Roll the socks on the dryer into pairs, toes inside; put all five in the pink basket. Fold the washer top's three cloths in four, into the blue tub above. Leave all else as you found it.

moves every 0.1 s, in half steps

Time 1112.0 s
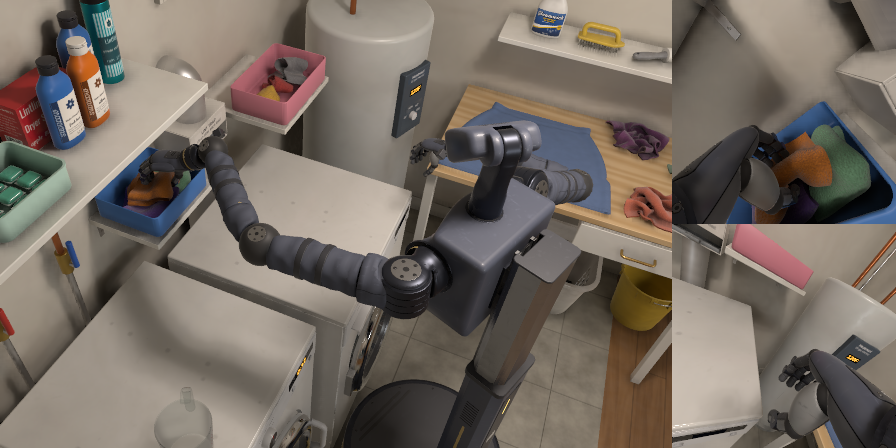C545 R584810624476597508441479578042t515519624i521575625m504575625r487576622l473578609e686782576 L398779559465594503590534475040t515480624i521425625m504425625r488425622l472423609e473751479

L504500500498500496500t500506500i500496500m500496500r500496500l500496500
L504500500498500496500t500503500i500498500m500498500r500498500l500498500
L504500498t500504500i500496500m500496500r500496500l500496500
L504500498500500498500
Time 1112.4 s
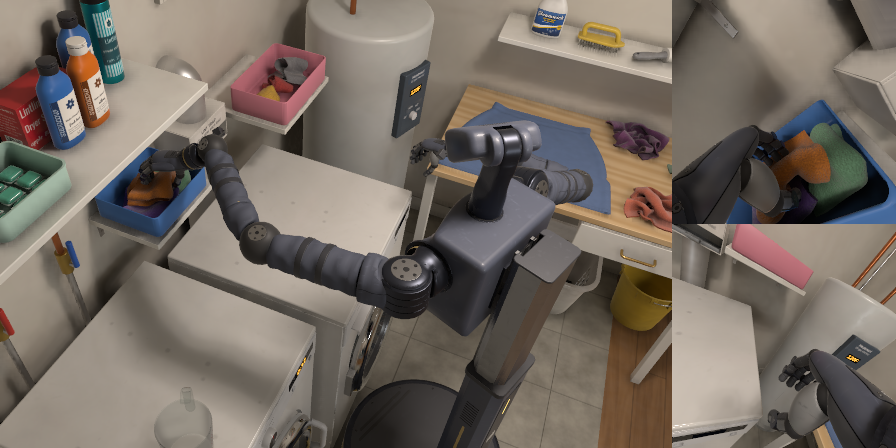C545 R584810624476597508441479578042t515519624i521575625m504575625r487576622l473578609e686782576 L399779559468595502591532475048t515485624i521422625m504421625r488421622l472419609e473751479

Li500498500
L500500500
hold
hold
L500494500
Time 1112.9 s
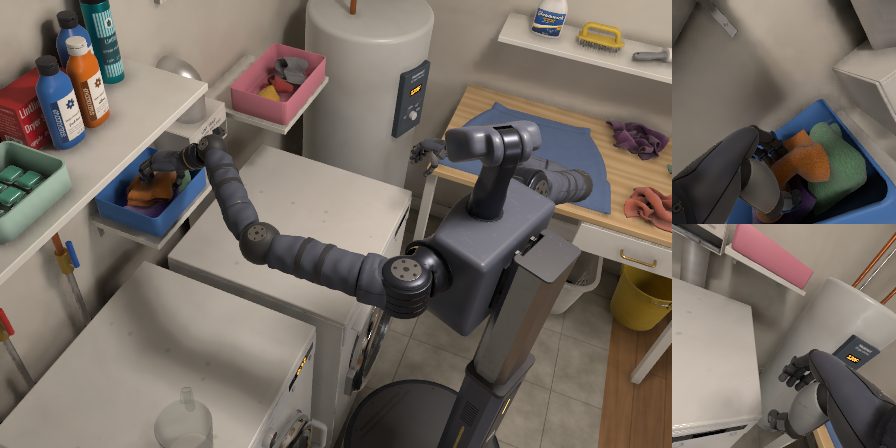C545 R584810624476597508441479578042t515519624i521575625m504575625r487576622l473578609e686782576 L399780559468595502592531475052t515487624i521420625m504419625r487419621l472417609e473751479

L500488500500500498500
L502484500
L502480500500500498500
L502478498
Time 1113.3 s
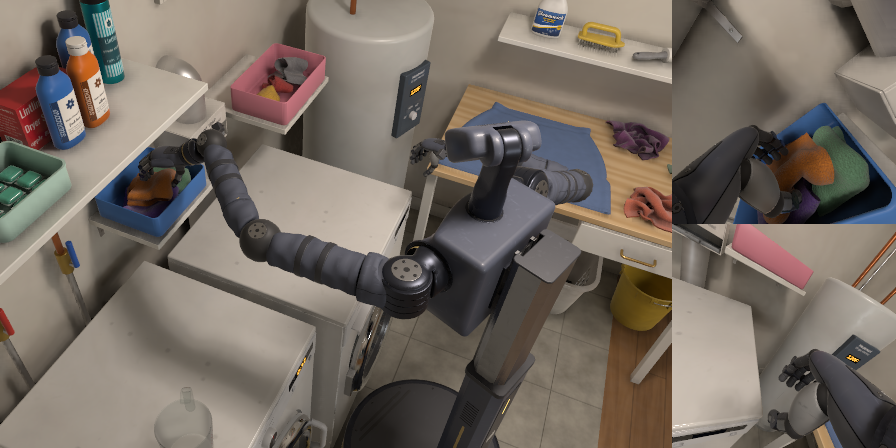C545 R584810624476597508441479578042t515519624i521575625m504575625r487576622l473578609e686782576 L400776559470595502592530475052t515487624i521420625m504419625r487419621l472417609e473749480

L502478498
L504478496
L508478493500502502500e493486484
L513476489
